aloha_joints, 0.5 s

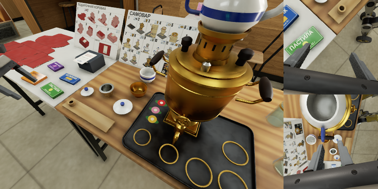R joints 143 14 -114 60 -41 108 149, 435 -97 449, 0 1 -100, -97 26 0, 31. L joints 84 59 -88 43 -62 95 -106, 488 469 101, 0 -49 -87, -100 -1 1, 92. Torso joints 346. Base. Head 0 46. Camera 121 0 440, 69 0 -72, 0 -100 0
[1.469, 1.034, -1.529, 0.742, -1.086, 1.652, -1.854, 0.84, 2.502, 0.237, -1.995, 1.051, -0.708, 1.890, 2.594, 0.28, 0.346, 0.000, 0.000, 0.000, -0.001, 0.804]

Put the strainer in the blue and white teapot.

[1.469, 1.034, -1.529, 0.743, -1.086, 1.652, -1.853, 0.83, 2.545, 0.461, -1.848, 1.584, -0.732, 1.789, 2.345, 0.89, 0.346, 0.000, 0.000, 0.000, -0.002, 0.803]
